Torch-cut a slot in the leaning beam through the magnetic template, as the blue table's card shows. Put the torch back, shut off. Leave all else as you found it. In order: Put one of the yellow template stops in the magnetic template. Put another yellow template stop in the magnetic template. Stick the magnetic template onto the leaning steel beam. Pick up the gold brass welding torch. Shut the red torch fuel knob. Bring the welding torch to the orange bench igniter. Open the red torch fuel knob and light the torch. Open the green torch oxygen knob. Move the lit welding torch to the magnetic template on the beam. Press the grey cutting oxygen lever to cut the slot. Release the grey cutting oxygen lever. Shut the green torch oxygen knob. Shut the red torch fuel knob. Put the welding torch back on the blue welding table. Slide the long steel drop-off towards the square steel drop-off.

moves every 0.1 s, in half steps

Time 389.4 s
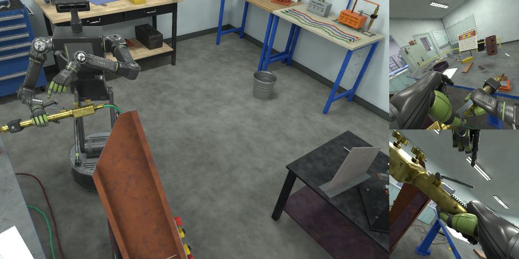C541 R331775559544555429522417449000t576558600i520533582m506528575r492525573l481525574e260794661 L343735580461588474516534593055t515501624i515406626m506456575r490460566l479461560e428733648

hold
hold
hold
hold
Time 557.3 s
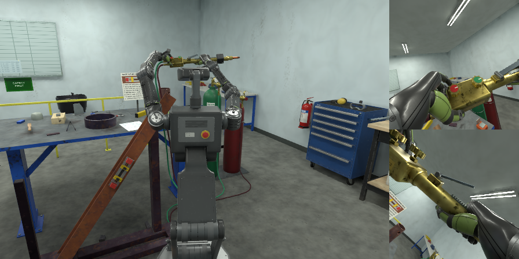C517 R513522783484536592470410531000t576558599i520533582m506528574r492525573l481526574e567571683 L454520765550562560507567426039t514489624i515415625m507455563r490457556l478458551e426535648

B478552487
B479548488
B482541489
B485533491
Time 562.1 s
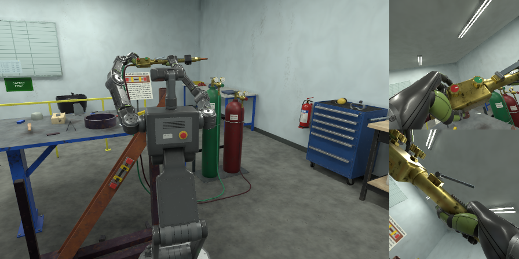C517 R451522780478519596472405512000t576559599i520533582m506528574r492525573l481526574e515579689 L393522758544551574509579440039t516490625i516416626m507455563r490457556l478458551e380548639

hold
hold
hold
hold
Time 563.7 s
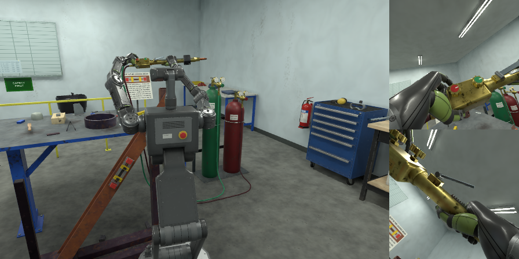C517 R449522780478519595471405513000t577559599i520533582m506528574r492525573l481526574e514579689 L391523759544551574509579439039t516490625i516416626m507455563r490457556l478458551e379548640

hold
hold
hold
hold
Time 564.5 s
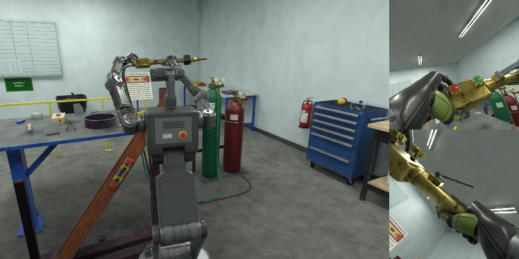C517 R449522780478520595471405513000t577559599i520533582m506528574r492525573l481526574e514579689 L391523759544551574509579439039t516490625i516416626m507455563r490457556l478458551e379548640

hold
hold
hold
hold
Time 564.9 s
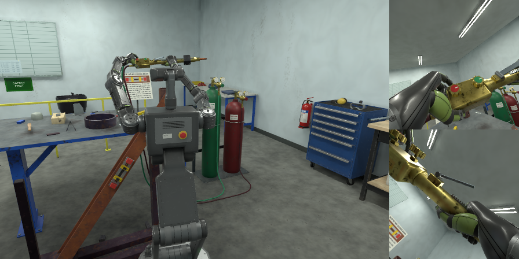C517 R449522780478520595471405513000t577559599i520533582m506528574r492525573l481526574e514579689 L391523759544551574509579439039t516490625i516416626m507455563r490457556l478458551e379548639

hold
hold
hold
hold
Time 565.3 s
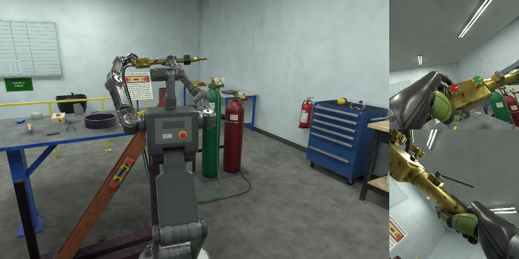C517 R449522780478520595471405513000t577559599i520533582m506528574r492525573l481526574e514579689 L391523759544551574509579439039t516490625i516416626m507455563r490457556l478458551e379548640

hold
hold
hold
hold
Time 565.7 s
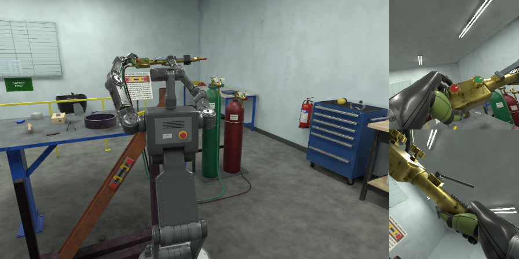C517 R449522780478520595471405513000t577559599i520533582m506528574r492525573l481526574e514579689 L391523759544551574509579439039t516490625i516416626m507455563r490457556l478458551e379548640

hold
hold
hold
hold
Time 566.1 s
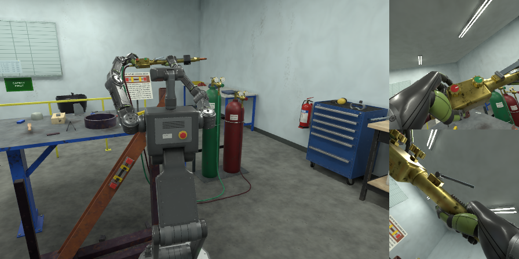C517 R449522780478520595471405513000t577559599i520533582m506528574r492525573l481526574e514579689 L391523759544551574509579439039t516490625i516416626m507455563r490457556l478458551e379548640

hold
hold
hold
hold
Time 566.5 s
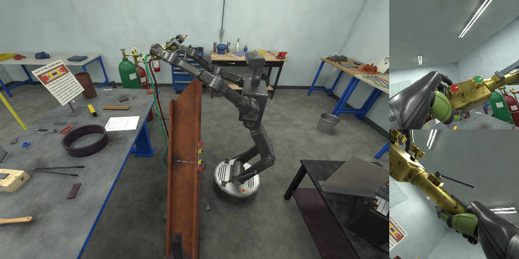C538 R438576617405520525475405480000t577559599i520533582m506528574r492525573l481526574e549633632 L430577555456551574558579480039t516490625i516416626m507455563r490457556l478458551e530602489

hold
B497505498
B492514492
B485525484
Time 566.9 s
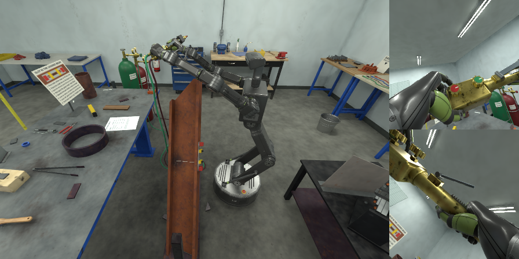C538 R440577618406520526475405481000t577559599i520533582m506528574r492525573l481526574e551633630 L431577556457552574558579478039t516490625i516416626m507455563r490457556l478458551e531602487

B478535478
B473544474
B470550471
L511498490 B468554468
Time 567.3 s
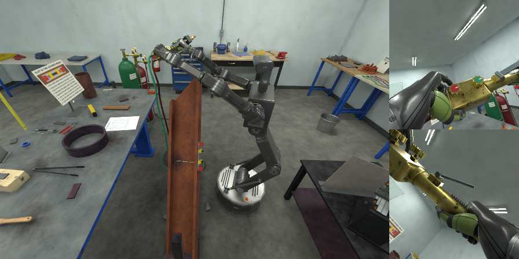C538 R454575607408519534474405483000t577559599i520533582m506528574r492525573l481526574e563633614 L440576546463551578555579475039t516490625i516416626m507455563r490457556l478458551e533602473

B468554467
L505502505498502500500 B469552468
L505500507 B472547471
R507494505491500495500 L507498505 B476540476
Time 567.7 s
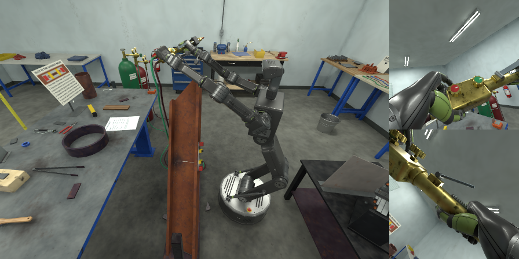C538 R466576597411519542472405485000t577559599i520533582m506528574r492525573l481526574e577633594 L447577538471551581553579469039t516490625i516416626m507455563r490457556l478458551e533602458

B481531481
B487521487
B494510494
B497505499
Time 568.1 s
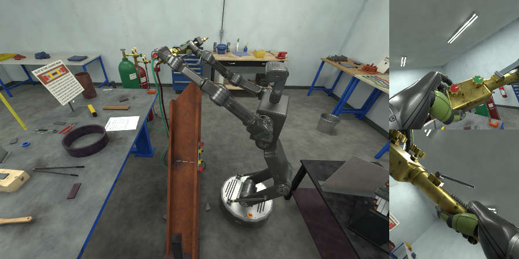C538 R471576593413520545471405486000t577559599i520533582m506528574r492525573l481526574e582633584 L449576535473551582552579467039t516490625i516416626m507455563r490457556l478458551e532603451

B496509501
L510496498500500502500 B493518501
B489528502
B485536504
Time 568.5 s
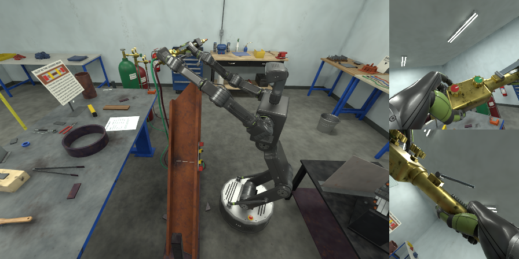C538 R470577587413520545471405487000t577559599i520533582m506528574r492525573l481526574e581633577 L448577528473552581552579467039t517490625i516416626m507455563r490457556l478458551e532602442

B482543504
B480549504
B478553504
B476556504
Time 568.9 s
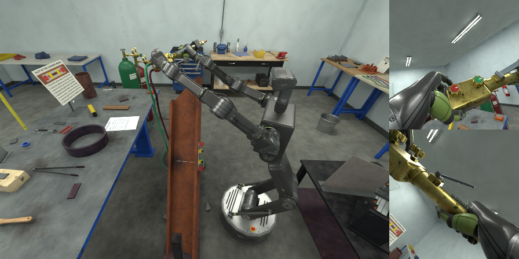C538 R467576561412520544471405486000t577559599i520533582m506528574r492525573l481526574e578633553 L446576502472551581553579468039t516490625i516416626m507455563r490457556l478458551e531602418

B476558504
B476559505
B476559505
B475559505
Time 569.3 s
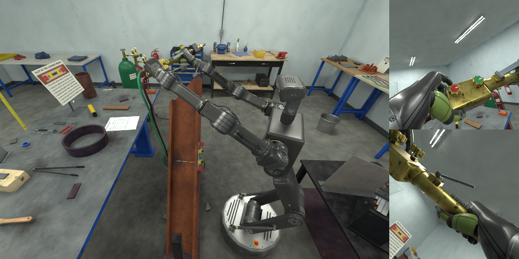C538 R463576528412520542471405485000t577559599i520533582m506528574r492525573l481526574e575633525 L444577469471552581553579469039t516490625i516416626m507455563r490457556l478458551e530602389

B477555504
B479551504
B481545503
B484539503
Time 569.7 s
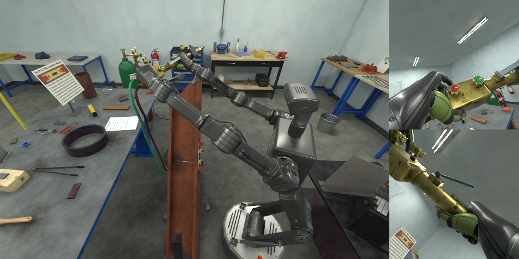C538 R461576502411520542472405485000t577559599i520533582m506528574r492525573l481526574e573633500 L442576442470551580554579470039t516490625i516416626m507455563r490457556l478458551e529602364

B487532503
B490525502
B493515501
B497507500
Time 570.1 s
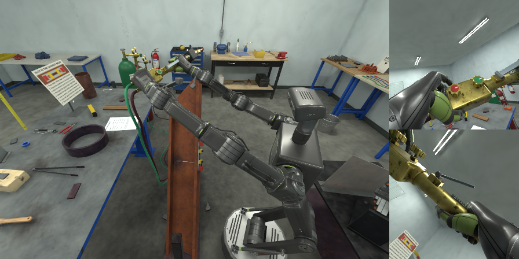C538 R460576491411520541472405484000t577559599i520533582m506528574r492525573l481526574e572633488 L441577431469551580554579470039t516490625i516416626m507455563r490457556l478458551e529602352

hold
hold
hold
hold
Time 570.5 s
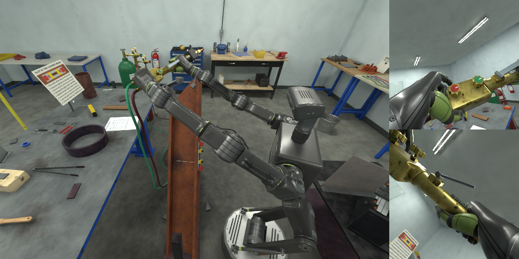C538 R460577494411520541472405485000t577559599i520533582m506528574r492525573l481526574e572633488 L441577434470552580554579469039t516490625i516416626m507455563r490457556l478458551e529602351

hold
hold
hold
hold
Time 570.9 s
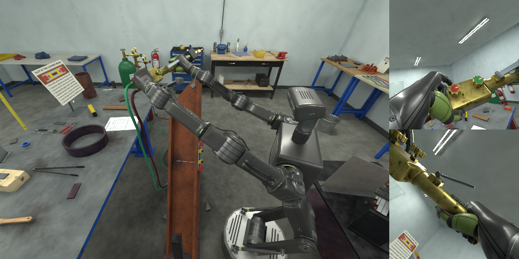C538 R460576491411520541472405485000t577559599i520533582m506528574r492525573l481526574e572633487 L441576432469551580554579470039t516490625i516416626m507455563r490457556l478458551e529602351

hold
hold
L510496497
hold
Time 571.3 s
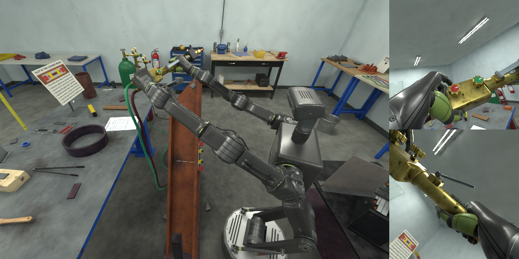C538 R460576492411520541472405485000t577559599i520533582m506528574r492525573l481526574e572633487 L441577433470552580554579470039t516490625i516416626m507455563r490457556l478458551e529602351

hold
hold
hold
hold
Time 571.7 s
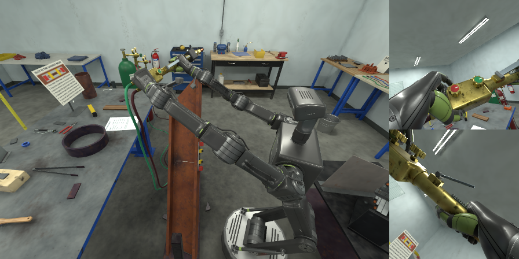C538 R460576492411520541472405485000t577559599i520533582m506528574r492525573l481526574e572633487 L441576432469551580554579470039t516490625i516416626m507455563r490457556l478458551e529602351

hold
hold
hold
hold
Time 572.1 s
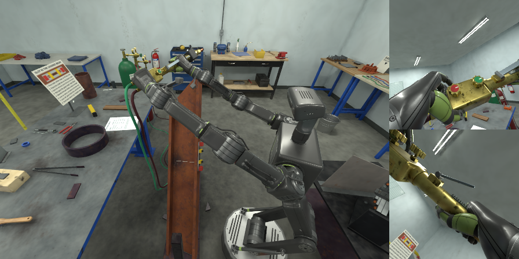C538 R460576492411520541472405485000t577559599i520533582m506528574r492525573l481526574e572633487 L441577433469552580554579470039t516490625i516416626m507455563r490457556l478458551e529602351

hold
hold
B499504500
B497510499
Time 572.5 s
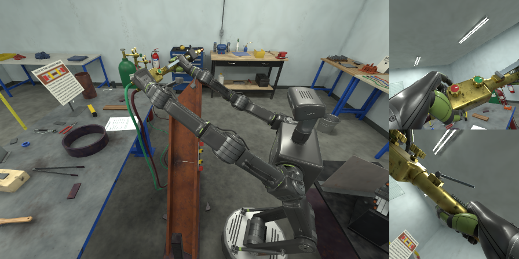C538 R460576492411520541472405485000t577559599i520533582m506528574r492525573l481526574e572633487 L441577433469552580554579470039t517490625i516416626m507455563r490457556l478458551e528602350

B494517497
B492524496
B490531496
B488536495
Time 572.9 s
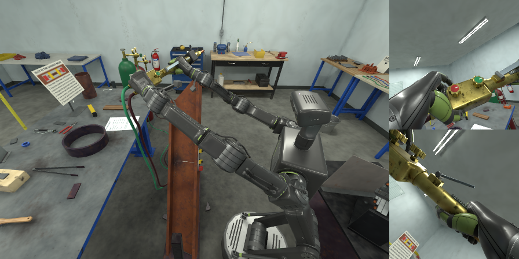C538 R460576482411520542472405485000t577559599i520533582m506528574r492525573l481526574e572633477 L441576422470552580553579469039t517490625i516416626m507455563r490457556l478458551e527602340

B486542494
B484547494
L510498497 B483551493
B482554492
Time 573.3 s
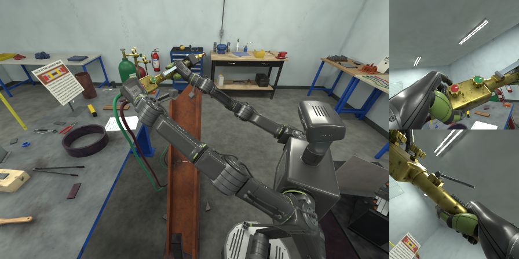C538 R460576463412520544471405486000t577559599i520533582m506528574r492525573l481526574e571633457 L439577404472552581553579468039t517490625i516416626m507455563r490457556l478458551e524602322

B481558492
B480561491
B480563491
B480564491
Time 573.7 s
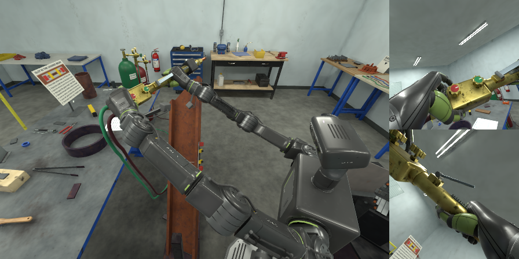C538 R459576443414520546471405487000t577559599i520533582m506528574r492525573l481526574e570633431 L437577384474552582552579467039t517490625i516416626m507455563r490457556l478458551e519602297

B479563491
B479563491
B480562491
B481560491
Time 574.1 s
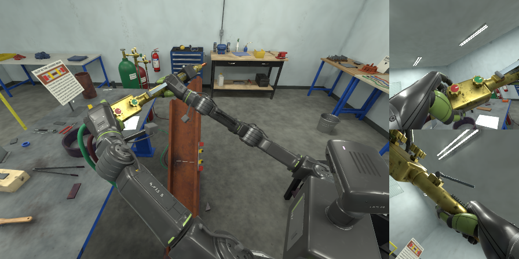C538 R456576415415520549471405487000t577559599i520533582m506528574r492525573l481526574e567633404 L432577357477551583551579465039t517490625i516416626m507455563r490457556l478458551e513602271

B481558491
B482554492
B483550493
B485546494
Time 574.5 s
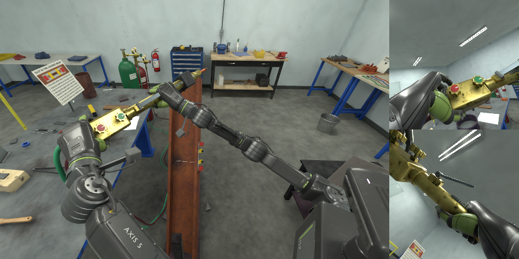C538 R454576394416520551470405488000t577559599i520533582m506528574r492525573l481526574e565633380 L429577337479551583550579464039t517490625i516416626m507455563r490457556l478458551e507602249

B487541494
B488536495
B490530496
B492523497
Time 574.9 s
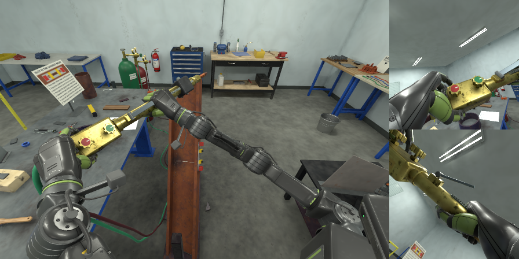C538 R452576381417520552470405488000t577559599i520533582m506528574r492525573l481526574e563633364 L426577324480551583550579464039t517490625i516416626m507455563r490457556l478458551e503602234

B495516497
L512496502498502502500 B497510498
hold
hold
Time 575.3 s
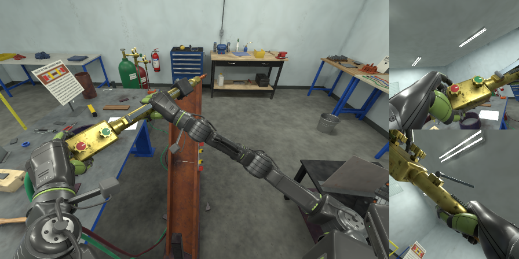C538 R452576378417520552470405488000t577559599i520533582m506528574r492525573l481526574e562633360 L426577322480552583549579463039t517490625i516416626m507455563r490457556l478458551e502602231

hold
hold
hold
R507490493 L509498491
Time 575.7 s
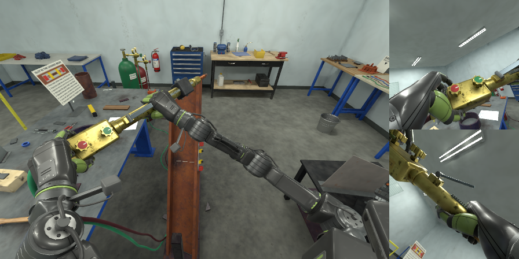C538 R452576379417520552470405489000t577559599i520533582m506528574r492525573l481526574e562633360 L426577323480552583549579463039t517490625i516416626m507455563r490457556l478458551e502602230

hold
R508492497
hold
L510496498
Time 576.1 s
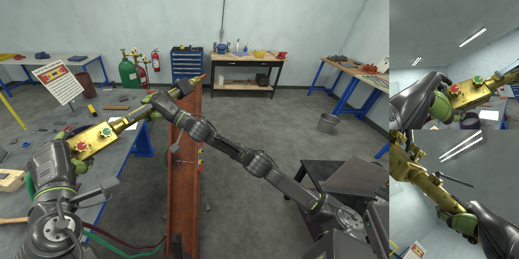C538 R452576379417520552470405488000t577559599i520533582m506528574r492525573l481526574e562633360 L426577322480552583549579463039t517490625i516416626m507455563r490457556l478458551e501602230

hold
hold
hold
hold
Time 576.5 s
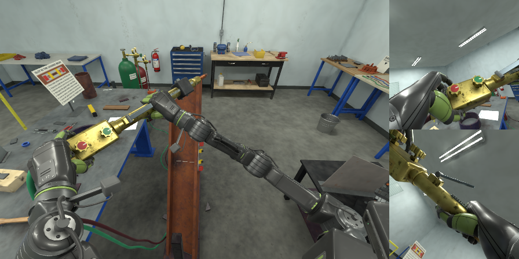C538 R452576379417520552470405489000t577559599i520533582m506528574r492525573l481526574e562633360 L426577323480552583549579463039t517490625i516416626m507455563r490457556l478458551e502602230

hold
hold
hold
hold
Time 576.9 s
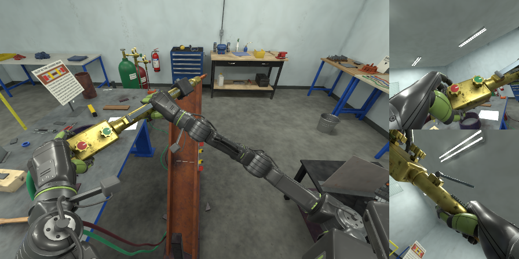C538 R452576379417520552470405489000t577559599i520533582m506528574r492525573l481526574e562633360 L426577323480552583549579463039t517490625i516416626m507455563r490457556l478458551e502602230

hold
hold
hold
hold
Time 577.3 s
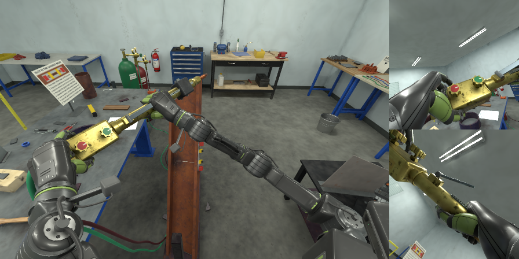C538 R452576379417520552470405489000t577559599i520533582m506528574r492525573l481526574e562633360 L426577323480552583549579463039t517490625i516416626m507455563r490457556l478458551e502602230

hold
hold
hold
hold
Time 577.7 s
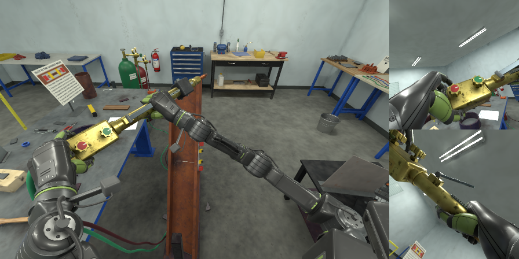C538 R452576379417520552470405489000t577559599i520533582m506528574r492525573l481526574e562633360 L426577323480552583549579463039t517490625i516416626m507455563r490457556l478458551e502602230

hold
hold
hold
hold
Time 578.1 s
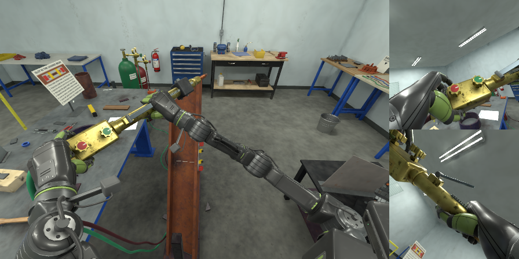C538 R452576379417520552470405489000t577559599i520533582m506528574r492525573l481526574e562633360 L426577323480552583549579463039t517490625i516416626m507455563r490457556l478458551e502602230

hold
hold
hold
hold
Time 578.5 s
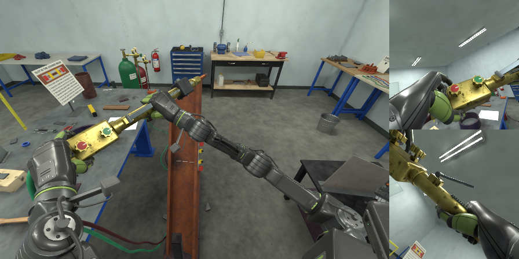C538 R452576379417520552470405489000t577559599i520533582m506528574r492525573l481526574e562633360 L426577323480552583549579463039t517490625i516416626m507455563r490457556l478458551e502602230

B501502499
B504508495
B508519489
B513530484
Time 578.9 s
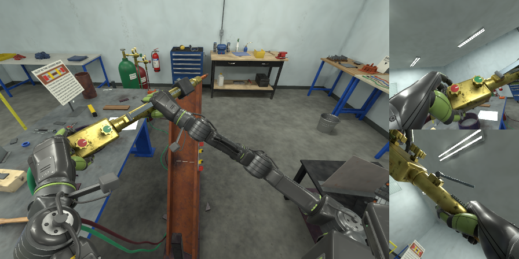C538 R452576381418520554470405490000t577559599i520533582m506528574r492525573l481526574e561633358 L424576325482552583548579461039t517490625i516416626m507455563r490457556l478458551e498602230

L496502484500502500500 B517540479
B521548475
B523553471
B525555469
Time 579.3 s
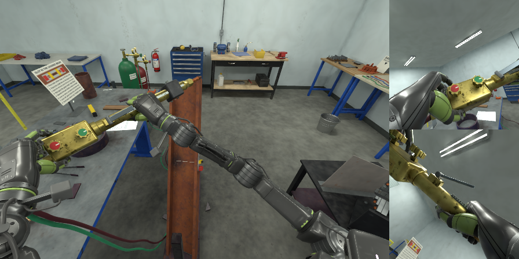C538 R440577377423520560469405491000t577559599i520533582m506528574r492525572l481526574e550633348 L408577323489552585546578458039t517490625i516416626m507455563r490457556l478458551e478603226

B525556469
B524554470
B522549473
R512490496490498500500 B519542477
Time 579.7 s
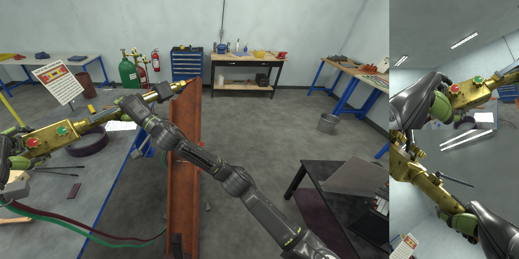C538 R430577377428520567468405494000t577559599i520533582m506528574r492525572l481526574e538633339 L394577327497552585541578454039t517490625i516416626m507455563r490457556l478458551e454602223

B515534481
B510524486
B505513493
hold
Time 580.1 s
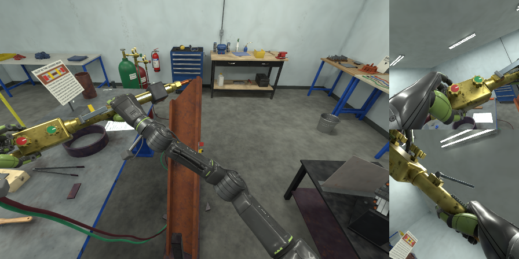C538 R426577378431520569468405496000t577559599i520533582m506528574r492525572l481526574e532633336 L388577328500552585540578452039t517490625i516416626m507455563r490457556l478458551e443602222

hold
hold
hold
hold
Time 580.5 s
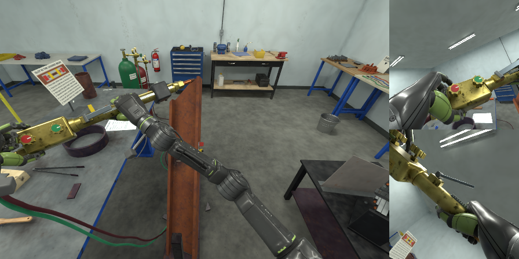C538 R429576378430520569468405496000t577559599i520533582m506528574r492525572l481526574e531633335 L390577329500552585540578452039t517490625i516416626m507455563r490457556l478458551e443602222

hold
hold
hold
hold
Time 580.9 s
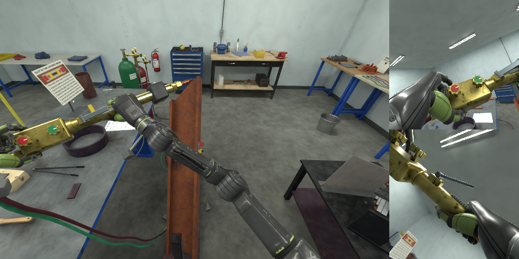C538 R427577378431521569468405496000t577559599i520533582m506528574r492525572l481526574e531633335 L389577328500552585540578452039t517490625i516416626m507455563r490457556l478458551e443602222

hold
R507492495 L509498495
R505494495 L507500495
R511506494490496500500 L517510489498498502500
